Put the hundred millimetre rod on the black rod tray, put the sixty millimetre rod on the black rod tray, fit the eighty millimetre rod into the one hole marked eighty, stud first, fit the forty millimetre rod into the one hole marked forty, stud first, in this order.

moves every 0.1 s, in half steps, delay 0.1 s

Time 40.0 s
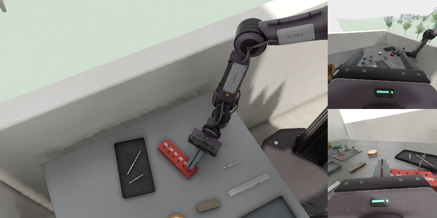C560 R519747338445511417417500556003e565669412 L655664272402507517517502598110e766693311

R502512501
R502512501
R501510503
R501510503
R501512503
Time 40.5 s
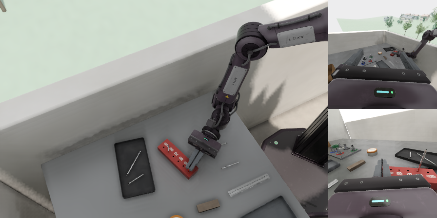C560 R519750338445511417417500556003e566672411 L655664272402507517517502598110e766693311

R502512501
R502510501
R502512501
R502512501
hold
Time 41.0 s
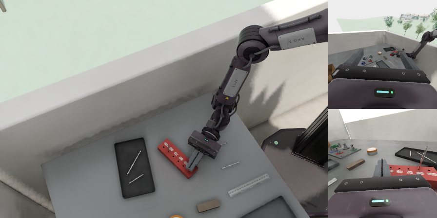C560 R519751338444509417417500556003e567674410 L655664272402507517517502598110e766693311

hold
R499502502500500500500
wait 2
R502502501
hold
R502502501500500500512
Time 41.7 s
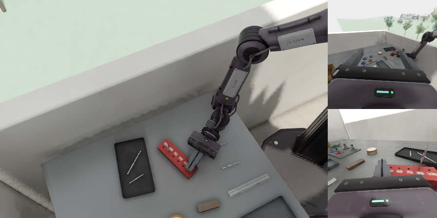C560 R519751338444509417417500556003e567674410 L655664272402507517517502598110e766693311

R502506501503500499500
R504508501
hold
hold
hold
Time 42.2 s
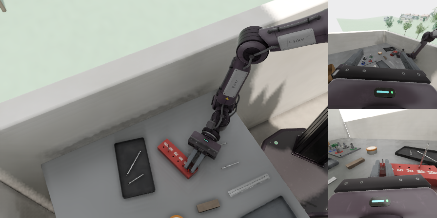C560 R519752338444510417417500556015e567674410 L655664272402507517517502598110e766693311

hold
hold
hold
R504494506
R508486512
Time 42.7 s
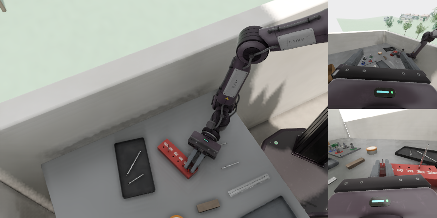C560 R520751338444510418417500556015e567674410 L655664272402507517517502598110e766693311

R513468520
R516450526500498500540
R518438526500498500540
R518436524500500500540
R515450521500500500540
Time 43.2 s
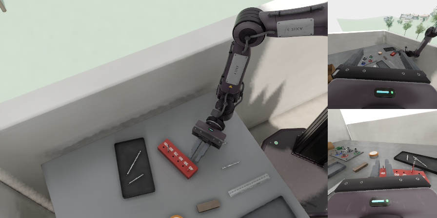C560 R524738344445511417417500556015e563660420 L655664272402507517517502598110e766693311

R509468514499500502540
R504486506497500501540
R502496501498498499540
R502502501500498500540
R501500503500500500540
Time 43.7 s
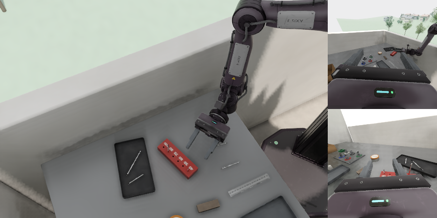C560 R525733346445510417417500555073e563656423 L655664272402507517517502598110e766693310

R501500503500500500537
hold
R502502501
hold
hold
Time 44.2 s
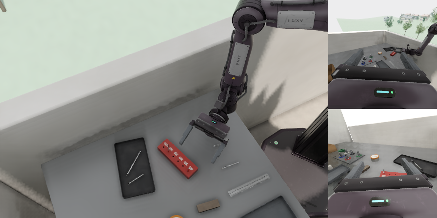C560 R525733346445511417417500555110e563656423 L655664272402507517517502598110e766693311

hold
hold
hold
hold
hold
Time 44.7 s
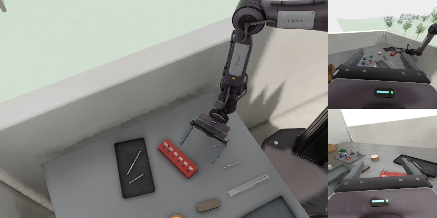C560 R525733346445511417417500555110e563656423 L655664272402507517517502598110e766693311

done
